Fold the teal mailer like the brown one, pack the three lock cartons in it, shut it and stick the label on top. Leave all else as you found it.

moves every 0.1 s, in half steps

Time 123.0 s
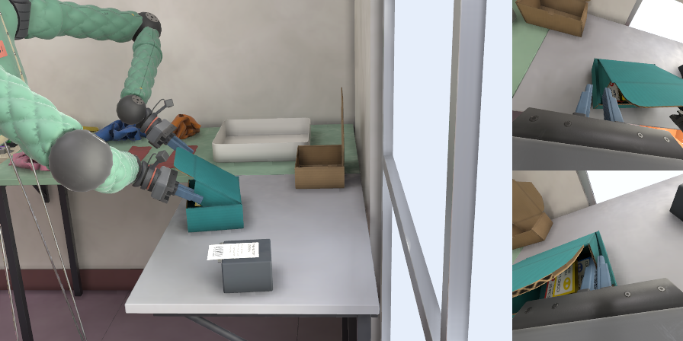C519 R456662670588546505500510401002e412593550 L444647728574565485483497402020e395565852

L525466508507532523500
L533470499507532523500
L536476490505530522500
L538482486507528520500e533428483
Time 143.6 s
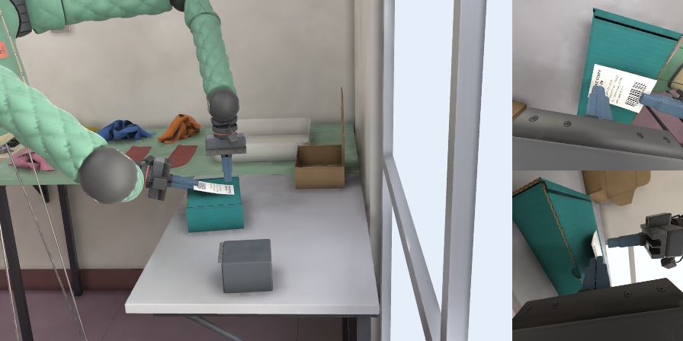C519 R451661694596526507526403502000e417608573 L472661696499600501400499494000e440535796

R494510500 L497534500
L497522500
L497512500
R497496500500500500512 L497508500e506514485
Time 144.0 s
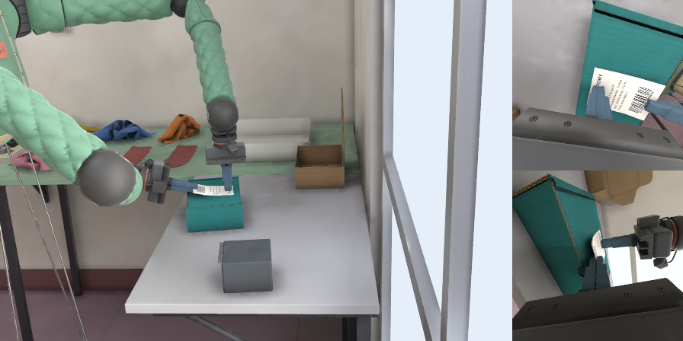C519 R451663694596526507526403502000e416609573 L472666696500600501400500493000e440539795

R497494500 L497510500
R494490500
R480488498
R466490497
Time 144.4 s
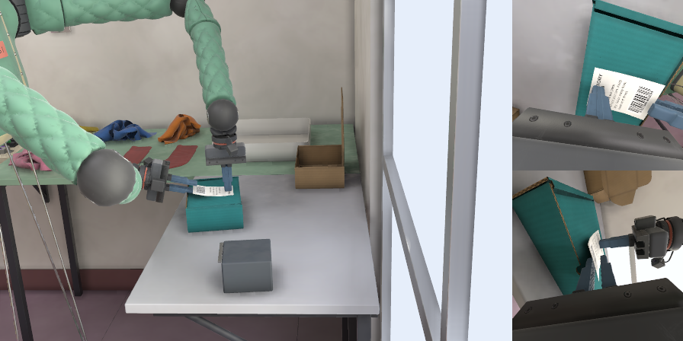C519 R449662694596526507526403502012e416609572 L472666696500600500400501493000e440539795

R452494496e494510500
R442500496500500500528e493512504
R461516497
R489530499
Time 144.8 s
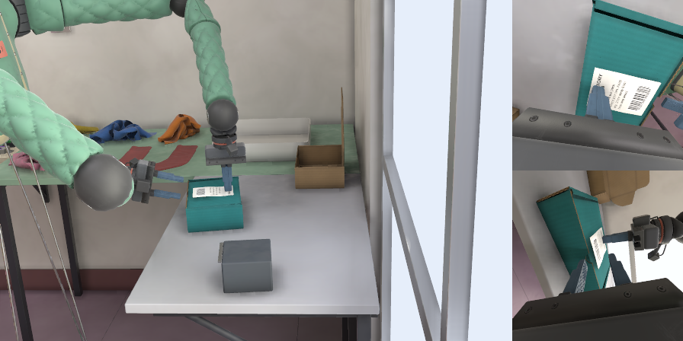C519 R440662693596526507526404502040e414612573 L472666696500600500400501493000e440539795

R516526500
R527512501 L494508500
R520504502 L480508498
L461508497
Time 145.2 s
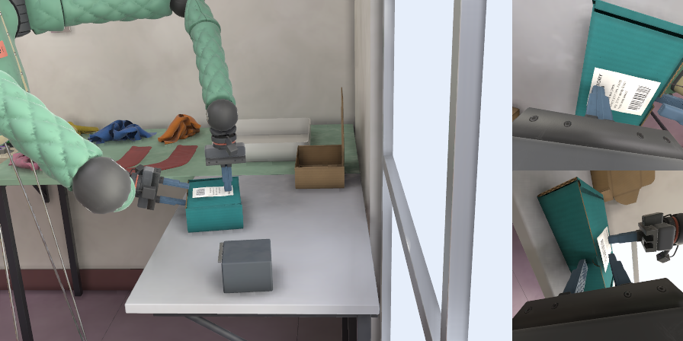C519 R444667694596526507526404502040e414613573 L471666696501600500400501493000e440539795

L444510495
L434510496e502510496
L431510496e502518499
L434512496e496538508
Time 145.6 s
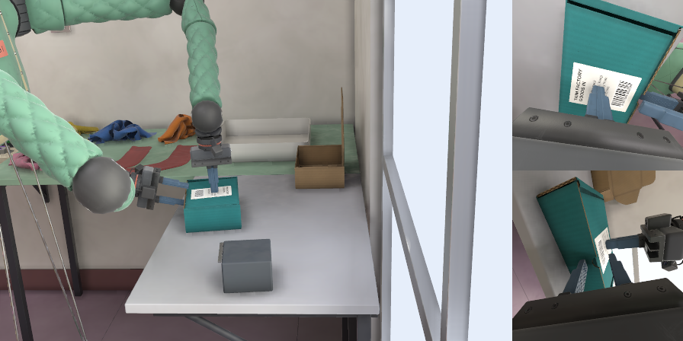C519 R443667694596527507527404502040e414613573 L461667695502600500400503492000e440538796

L434512496e491554521
L439508496
L459494498
R499496498500500497500 L480474498
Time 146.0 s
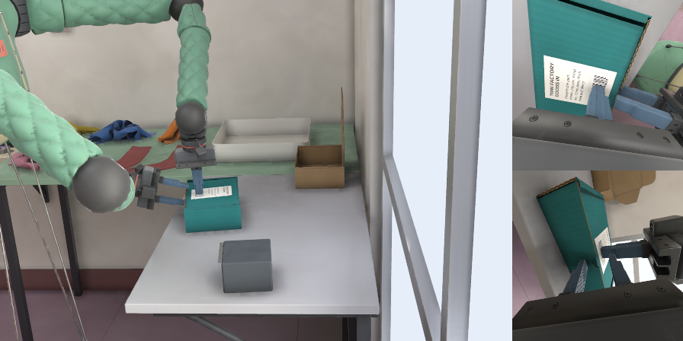C519 R443667694596527507527404502040e413613573 L451667695502600500400502493000e438543800

R473486496e504500499 L508440501
R446474495499500498540e502502499 L524414501500500503540
R439454496500500500540e500498497 L527404501500500503540
R445438497500500500540e502492493 L527406501500500500540
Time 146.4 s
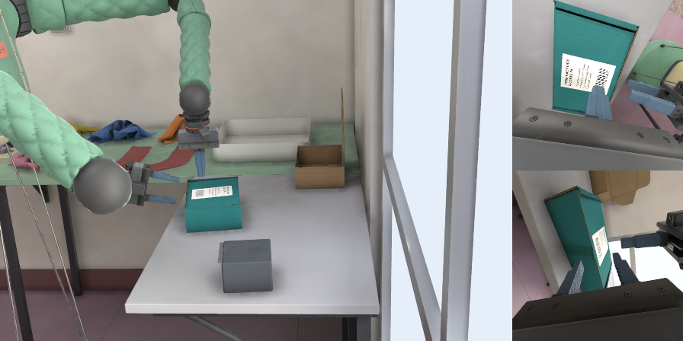C519 R435662693596526507526404502065e414613573 L455651695500600500400500493003e437534803

R458440496500500500525e505490493 L523424502500500500540
R472452498e505492496 L518442500500500500540
R486474499e503494497 L510468499500500500540
L503488500500500500526
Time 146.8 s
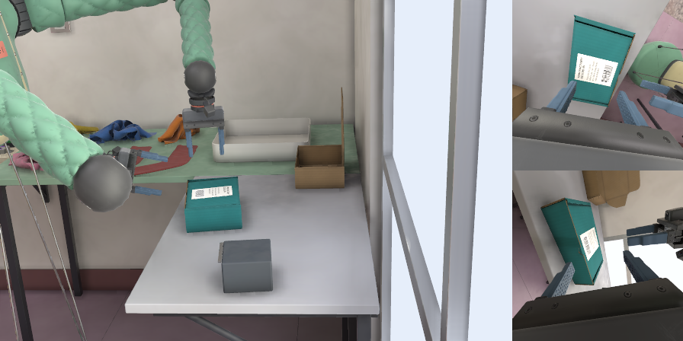C519 R429652692596527507527404502090e414612573 L459639695500600500400500493083e435527805

hold
hold
R497496500
hold
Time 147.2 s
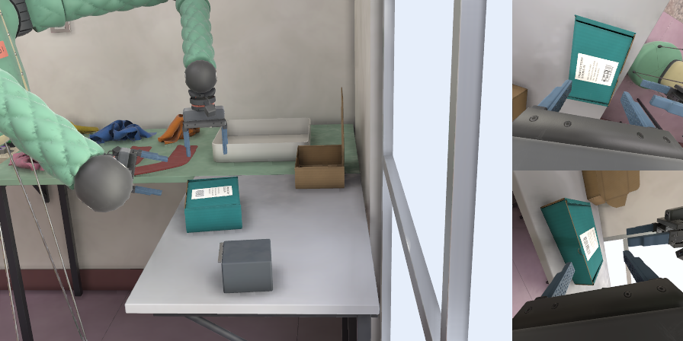C519 R429652693596526507526404502090e414612573 L459639695500600500400500492090e435527806

L497498497
R496498498 L498498494
hold
hold
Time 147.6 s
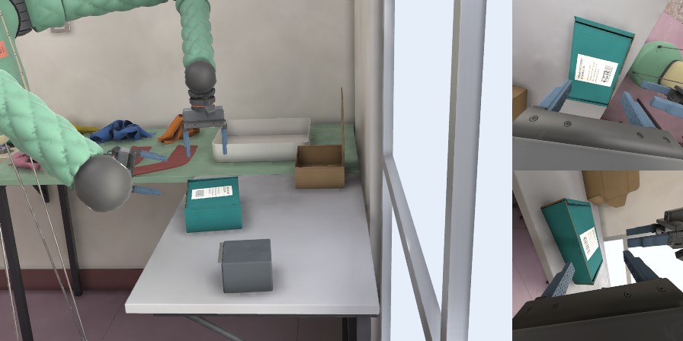C519 R428652692596526507526404502090e414612573 L459639695500600500400500492090e435527805

hold
hold
hold
hold
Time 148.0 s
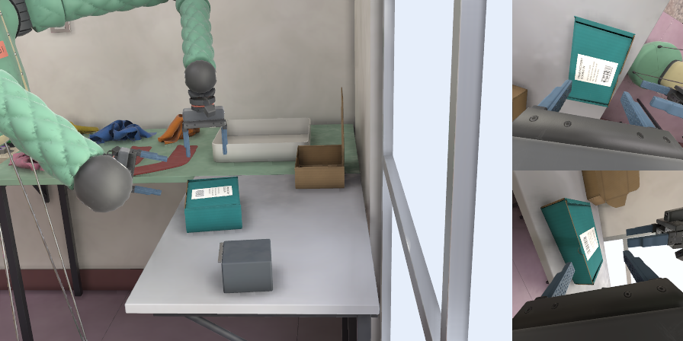C519 R428652692596526507526404502090e414612573 L459639695500600500400500492090e435527805

hold
hold
hold
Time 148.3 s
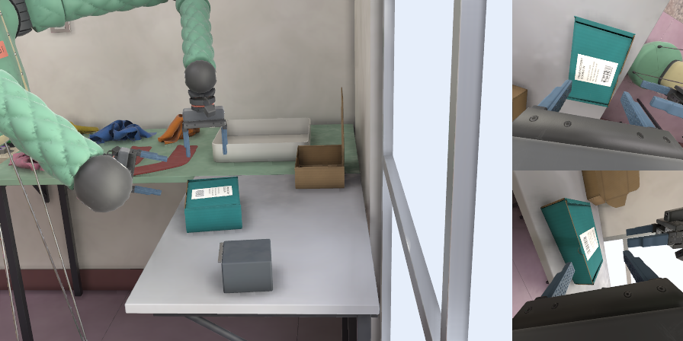C519 R428652692596526507526404502090e414612573 L459639695500600500400500492090e435527805

hold
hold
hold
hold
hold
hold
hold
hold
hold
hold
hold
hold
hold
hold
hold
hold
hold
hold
R499496498
done
